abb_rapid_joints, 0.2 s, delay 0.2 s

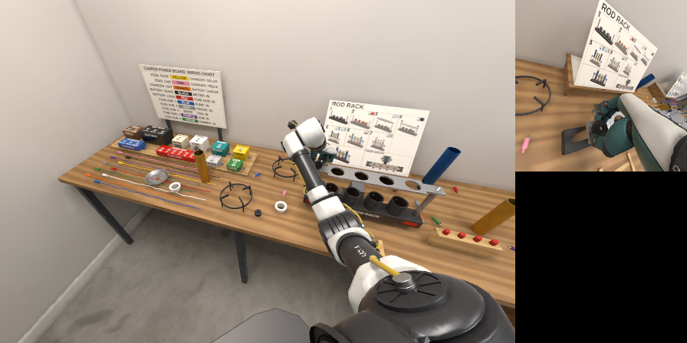R joints 33 30 78 -10 -99 66, 494 -545 250, 1 -1 -100, 14 -99 1, 25, tips 17 27 124, 25 65 125, 7 69 126, -10 43 56, -22 42 51. Torso joints 454. Base. Head -28 42. Camera 69 -45 763, 65 -35 -67, -47 -88 0
MoveAbsJ [33.1,29.7,78.2,-10.0,-99.1,65.6], vmax, fine, tool0;
g_MoveTo 24.8;
Set_thumb [16.6,27.2,124.1];
Set_index [24.6,65.1,125.2];
Set_middle [6.6,68.8,126.3];
Set_ring [-10.0,43.1,55.8];
Set_little [-21.8,41.7,51.1];
Set_torso [454.1];
Set_base [0.0,0.0,0.0];
Set_head [-27.9,42.0];

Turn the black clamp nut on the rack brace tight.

MoveAbsJ [24.2,38.0,88.8,7.1,-90.0,49.7], vmax, fine, tool0;
g_MoveTo 40.1;
Set_thumb [14.7,18.9,124.2];
Set_index [23.5,73.5,125.1];
Set_middle [5.7,74.7,126.4];
Set_ring [-10.0,41.6,59.8];
Set_little [-20.8,39.2,53.6];
Set_base [0.1,0.0,0.0];
